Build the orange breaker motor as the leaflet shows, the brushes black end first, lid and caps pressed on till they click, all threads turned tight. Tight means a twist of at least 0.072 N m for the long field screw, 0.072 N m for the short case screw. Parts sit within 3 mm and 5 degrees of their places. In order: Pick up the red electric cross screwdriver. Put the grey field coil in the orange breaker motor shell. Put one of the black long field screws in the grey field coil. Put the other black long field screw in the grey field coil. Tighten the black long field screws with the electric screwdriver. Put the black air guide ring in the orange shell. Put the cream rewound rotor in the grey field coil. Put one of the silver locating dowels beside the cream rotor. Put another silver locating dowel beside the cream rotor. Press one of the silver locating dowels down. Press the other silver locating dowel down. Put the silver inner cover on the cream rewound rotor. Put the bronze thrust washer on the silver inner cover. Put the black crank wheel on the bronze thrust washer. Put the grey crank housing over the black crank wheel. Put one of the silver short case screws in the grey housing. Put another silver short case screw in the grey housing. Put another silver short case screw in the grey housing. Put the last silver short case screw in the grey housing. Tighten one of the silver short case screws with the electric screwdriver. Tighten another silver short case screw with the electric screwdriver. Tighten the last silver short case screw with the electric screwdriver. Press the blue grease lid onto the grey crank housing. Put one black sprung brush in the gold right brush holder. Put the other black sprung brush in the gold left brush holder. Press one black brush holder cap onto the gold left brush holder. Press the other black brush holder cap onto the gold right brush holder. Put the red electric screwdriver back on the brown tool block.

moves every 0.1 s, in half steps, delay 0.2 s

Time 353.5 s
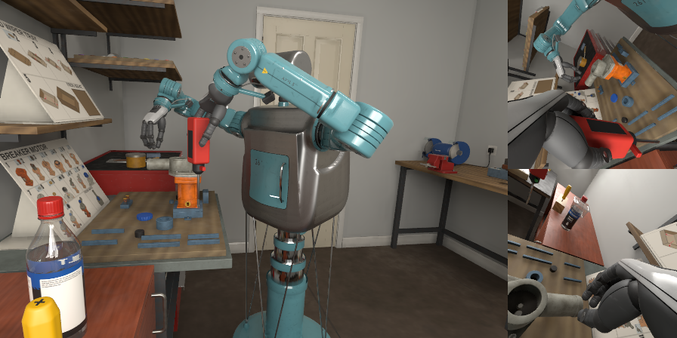C511 R414530512500600500458500409013t515533624i524561625m506561625e421497606 L467516429463591484548504412036t516480624i522428625m505429626e555506408

hold
hold
hold
hold
hold
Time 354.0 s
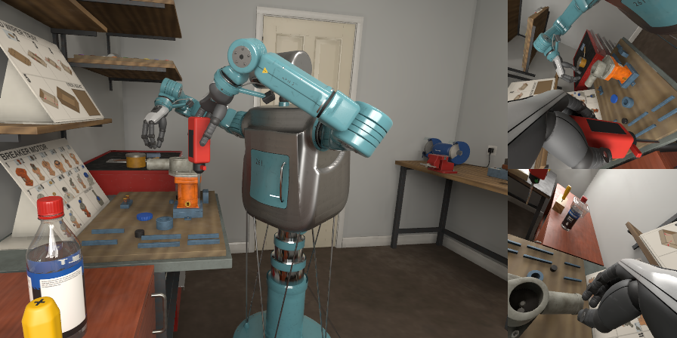C511 R414530513500600500458500409013t515533624i524561625m506561625e421497607 L467516430463591483548504412036t516480624i522428625m505429626e555506408

hold
Rt500499500i500502501
Rt499491502i500512503m501506502
Rt499475503i500528503m500521503
Rt500463500i498535500m499532502
Rt501464497i497533496m498534500
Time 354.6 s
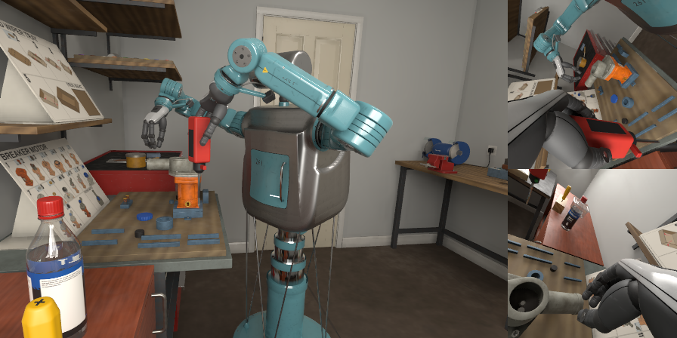C511 R414530513500600500458500409022t515528625i524568627m506564626e421497607 L467516430463591483548503412036t516480624i522428625m505429626e555506408

Rm498525497
Rt500488497m499516497
hold
hold
R505500485500476500500t500508501i500495501m500495500
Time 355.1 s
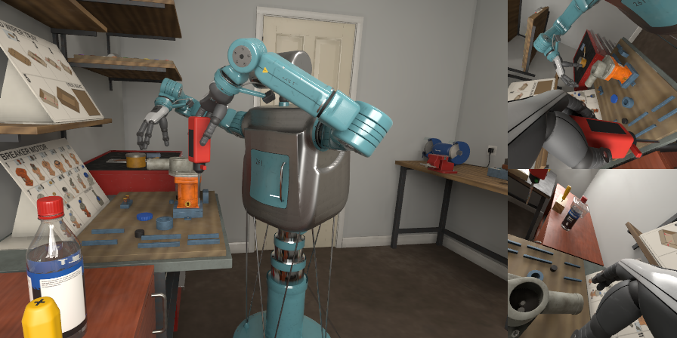C511 R414530513500600500458500409096t515489623i521605624m504604626e421497607 L467516430463591483548503412036t516480624i522428625m505429626e555506408

R512500469500452500500t500511501i500489501m500489500
R512500462500444500500t500512501i500488501m500488500
R512500462500444500500t500512500i500488500m500489500
R512500462500442500500t500501500i500501500m499500500
R512500462500442500500t500511501i500494501m500496500
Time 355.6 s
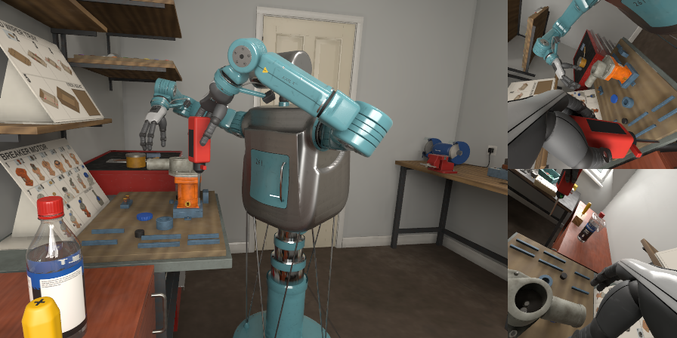C511 R416530507500600500489500401080t515500624i521594626m504595625e418497600 L467516430463591483548503412036t516480624i522428625m505429626e555506408

R512500462500442500500t500503500i500498500m500498500e485496446
R512502462500442500500i500497500m500495500
R512506462498442501500t500500499i500499499m500495500
R512512462498444501500i500501500m500499500 Lt502473492m500507498
R513532464500444500500t501517499i500490500m500495499
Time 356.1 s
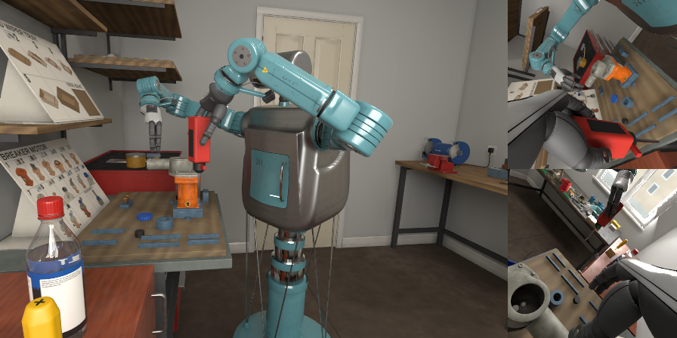C511 R419531497500600500542500409067t515507625i521589626m504590626e414497585 L467516430463591483548503412036t516480624i522428625m505429626e555506408

R513556464500446500500t500499500i500499500m500499500
R511584468500450500500t500498500i500499500e495534435
R508600471501456502500e499542444
R506608475499458503500t500496500e500552443
R502608480498460501500e504552446
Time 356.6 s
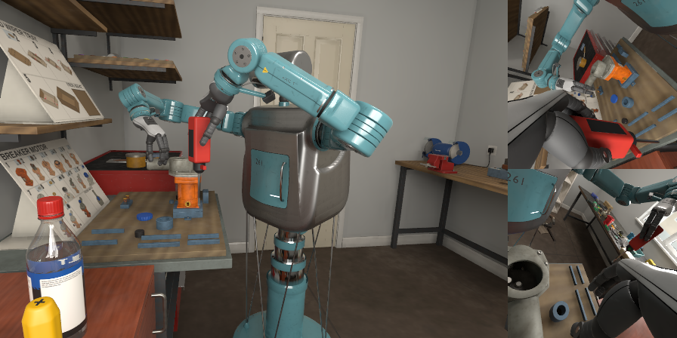C511 R422545487501600500580500440062t515509624i521586626m504587625e412505567 L467516430463591483548503412036t516480624i522428625m505429626e555506408

R485604498500468500500e506548464
R465594519500476500500e504544488
R454574536
R450552540499496503500
R455536537
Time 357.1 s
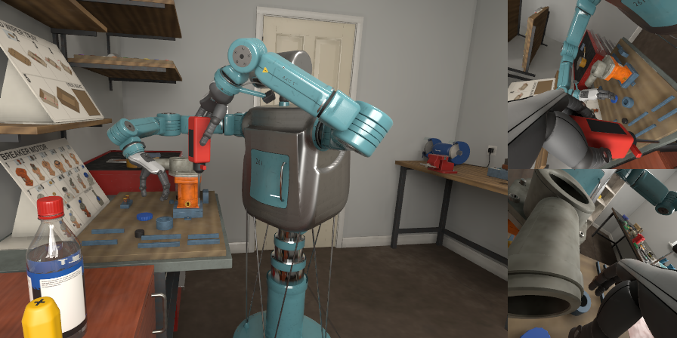C511 R418572487501600500594499465064t515507624i521587626m504587626e413518559 L467516430463591483548503412036t516480624i522428625m505429626e555506408

R465528531
R480516517500500500500
hold
hold
hold
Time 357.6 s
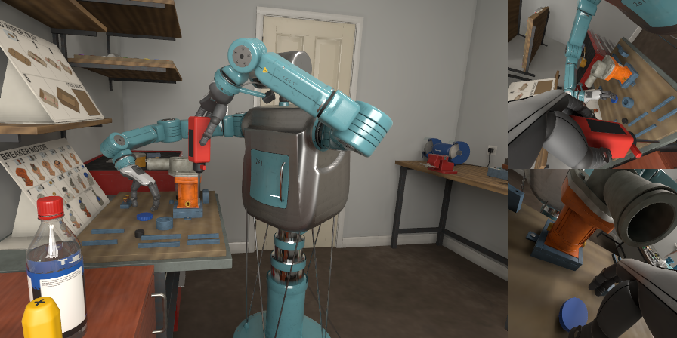C511 R409580494500600500594500466064t515507624i521587626m504587626e413521562 L467516430463591483548503412036t516480624i522428625m505429626e555506408

hold
R500520500
R500540500
R500544500
R500532500
R500518500
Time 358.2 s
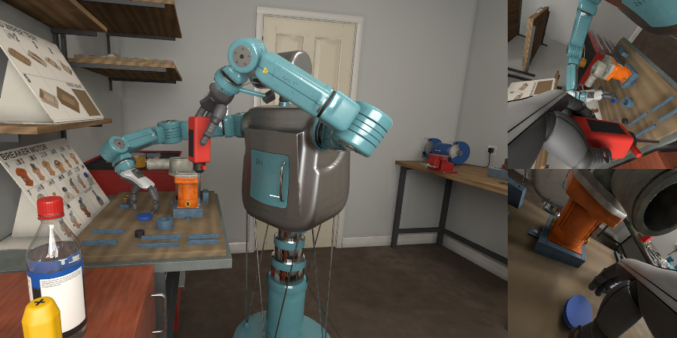C511 R409585494500600500594500466064t515507624i521587626m504587626e413525561 L467516430463591483548503412036t516480624i522428625m505429626e555506408

hold
hold
hold
Rt500506500i500497500m500494500
Rt500511500i500491500m500489500
Rt500512500i500490500m500488500
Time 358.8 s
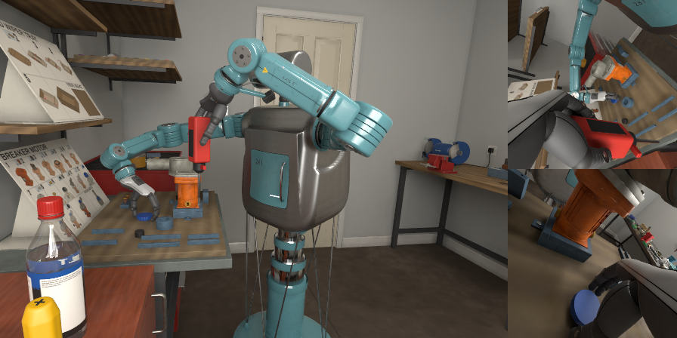C511 R409589494500600500594500466063t515508624i521586626m504586626e414526561 L467516430463591483548503412036t516480624i522428625m505429626e555506408

Rt500511500i500490500m500488500
Rt500498500i500498500m500499500
Rt500502499i500498499m500499499
Rt500505499i500498499
Rt500507499i500497499m500498499
hold
